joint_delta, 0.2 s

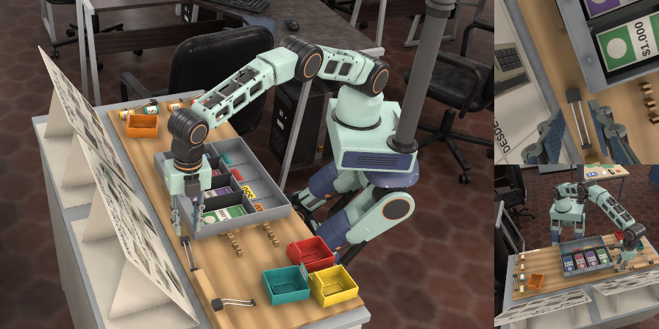R joints -45 59 -2 45 1 76 116, 508 471 89, -1 -1 -100, -95 -32 1, 34. Torso joints 290. Base. Camera 453 1570 1103, -6 -80 -60, -100 2 7

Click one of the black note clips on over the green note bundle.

R499499497515501482511500
